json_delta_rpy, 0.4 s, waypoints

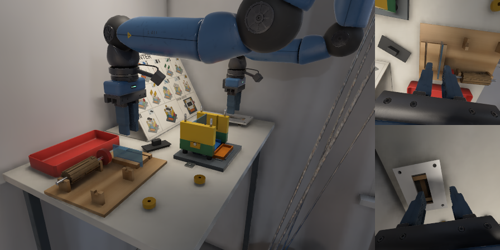R 401 -272 63, 0 0 -100, 3 100 0, 48. L 530 183 107, -1 0 -100, 2 100 0, 22. Base. Camera 129 626 326, 44 -83 -34, -88 -47 2

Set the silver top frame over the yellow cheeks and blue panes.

{"right": {"position": {"x": -0.1, "y": -0.1, "z": 0.0}}, "left": {"position": {"x": 4.6, "y": 6.7, "z": -17.7}, "rotation": {"roll": 0.0, "pitch": -0.3, "yaw": 3.5}}, "base": {"forward": 0.1, "left": -0.1, "turn_left": 0.0}}
